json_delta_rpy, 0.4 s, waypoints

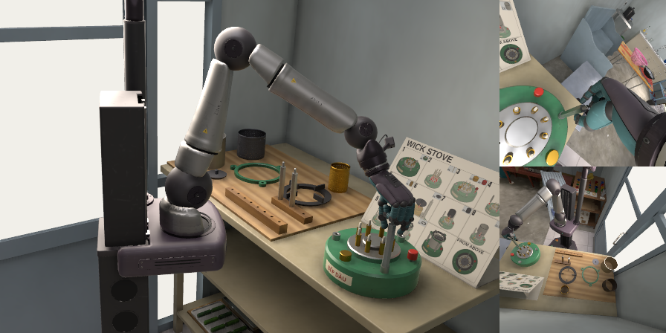R 524 -183 194, -1 0 -100, 57 -82 0, 14, tips 14 27 124, 15 67 126, 6 44 74, -10 40 66, -22 39 60. Base. Camera -98 -1204 776, 23 90 -37, 97 -22 6

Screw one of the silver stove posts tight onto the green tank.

{"arm": {"position": {"x": -1.4, "y": -0.9, "z": 0.8}, "rotation": {"roll": 0.0, "pitch": 0.0, "yaw": 6.6}, "thumb": {"thumb_x": -0.2, "thumb_y": -0.5, "thumb_z": 0.0}, "index": {"index_x": -0.1, "index_y": -0.3, "index_z": 0.0}, "middle": {"middle_x": -0.1, "middle_y": 0.2, "middle_z": -0.3}, "ring": {"ring_x": -0.1, "ring_y": 0.0, "ring_z": -0.3}, "little": {"little_x": 0.2, "little_y": -0.1, "little_z": 0.0}}, "base": {"forward": -0.1, "left": -0.1, "turn_left": 0.0}}
